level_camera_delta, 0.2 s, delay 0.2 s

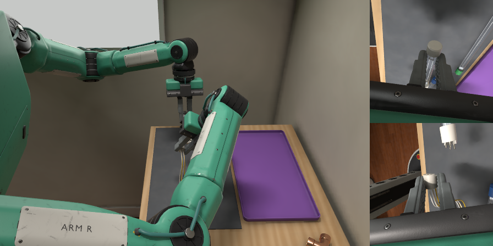R -11 581 701, -54 81 21, 84 53 12, 18. L -3 581 858, 2 96 -27, 99 1 10, 14. Camera 695, 0 58 82, 100 1 0

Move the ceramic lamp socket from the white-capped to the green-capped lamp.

R500500499500500500482 L593511505494507499487
